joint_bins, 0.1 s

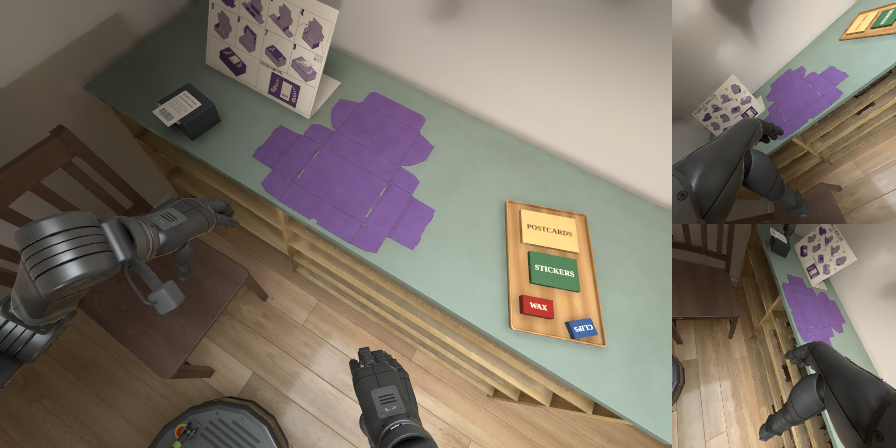R joints 93 48 -79 95 90 -75 4, 508 -186 1031, -12 -12 -99, 71 69 -17, 96, tips 15 -12 123, 21 106 124, 4 106 125, -13 107 122, -28 104 102. L joints 67 19 -29 96 31 -110 32, 563 164 1078, 0 0 -100, -100 0 0, 96, tips 15 12 123, 21 -106 124, 4 -106 125, -13 -107 122, -28 -104 102. Torso joints 291. Base. Camera 509 -95 1602, 36 18 -91, 54 -84 5

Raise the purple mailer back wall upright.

128 128 128 128 128 128 128 255 128 128 128 128 128 128 128 128 128 128 128 128 128 128 128 128 128 128 128 128 128 128 255 128 128 128 128 128 128 128 128 128 128 128 128 128 128 128 128 147 123 130
